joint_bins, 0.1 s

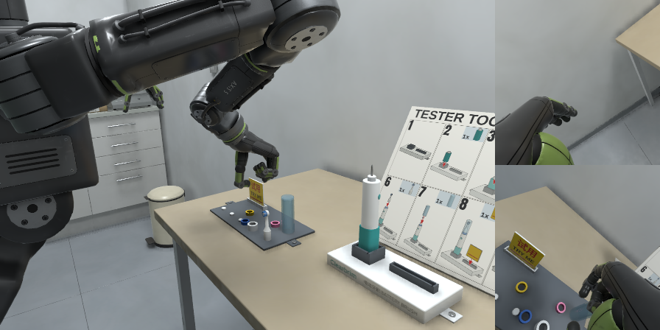R joints 108 30 -122 127 -131 69 -72, 427 -85 109, 1 -1 -100, 100 2 1, 20, tips 17 22 106, 17 71 107, 6 44 74, -10 40 66, -21 39 59. L joints 51 114 -46 118 99 -53 12, 355 470 252, 0 0 -100, -100 0 0, 96, tips 15 12 123, 21 -106 124, 4 -106 125, -13 -107 122, -28 -104 102. Torso joints 425. Base. Camera 17 -721 379, 50 82 -28, 84 -53 -5

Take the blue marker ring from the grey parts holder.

121 127 123 125 112 112 118 51 128 128 128 128 128 128 128 128 128 128 128 128 128 128 128 128 128 128 128 128 128 128 255 128 128 128 128 128 128 128 128 128 128 128 128 128 128 128 128 128 128 128
